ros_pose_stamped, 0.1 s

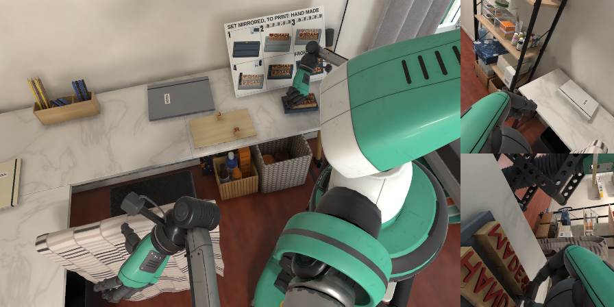R 395 -456 42, 49 35 -80, -58 82 0, 10, tips 15 30 124, 15 64 125, 6 45 62, -10 42 56, -22 41 51. L 410 394 378, 80 6 -60, 23 -95 22, 96, tips 15 12 123, 21 -106 124, 4 -106 125, -13 -107 122, -28 -104 102. Base. Camera 91 424 981, 33 -47 -81, -86 -51 -5
right_pose: {position: {x: 0.3952, y: -0.4556, z: 0.0425}, orientation: {x: -0.288, y: 0.904, z: 0.096, w: 0.301}}
right_gripper: {position: 0.0097}
right_thumb: {thumb_x: 0.0153, thumb_y: 0.0299, thumb_z: 0.1240}
right_index: {index_x: 0.0151, index_y: 0.0639, index_z: 0.1252}
right_middle: {middle_x: 0.0065, middle_y: 0.0453, middle_z: 0.0624}
right_ring: {ring_x: -0.0100, ring_y: 0.0422, ring_z: 0.0562}
right_little: {little_x: -0.0218, little_y: 0.0412, little_z: 0.0512}
left_pose: {position: {x: 0.4103, y: 0.3941, z: 0.3783}, orientation: {x: 0.880, y: 0.156, z: 0.446, w: 0.045}}
left_gripper: {position: 0.0960}
left_thumb: {thumb_x: 0.0150, thumb_y: 0.0120, thumb_z: 0.1231}
left_index: {index_x: 0.0211, index_y: -0.1056, index_z: 0.1242}
left_middle: {middle_x: 0.0040, middle_y: -0.1062, middle_z: 0.1253}
left_ring: {ring_x: -0.0126, ring_y: -0.1069, ring_z: 0.1215}
left_little: {little_x: -0.0281, little_y: -0.1044, little_z: 0.1022}
base: {forward: 0.0000, left: 0.0000, turn_left: 0.000}

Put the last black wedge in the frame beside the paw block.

right_pose: {position: {x: 0.3954, y: -0.4557, z: 0.0372}, orientation: {x: -0.288, y: 0.904, z: 0.095, w: 0.301}}
right_gripper: {position: 0.0000}
right_thumb: {thumb_x: 0.0162, thumb_y: 0.0413, thumb_z: 0.1211}
right_index: {index_x: 0.0174, index_y: 0.0527, index_z: 0.1223}
right_middle: {middle_x: 0.0064, middle_y: 0.0445, middle_z: 0.0632}
right_ring: {ring_x: -0.0101, ring_y: 0.0423, ring_z: 0.0561}
right_little: {little_x: -0.0214, little_y: 0.0413, little_z: 0.0510}
left_pose: {position: {x: 0.4104, y: 0.3944, z: 0.3781}, orientation: {x: 0.880, y: 0.156, z: 0.446, w: 0.045}}
base: {forward: 0.0000, left: 0.0001, turn_left: 0.000}
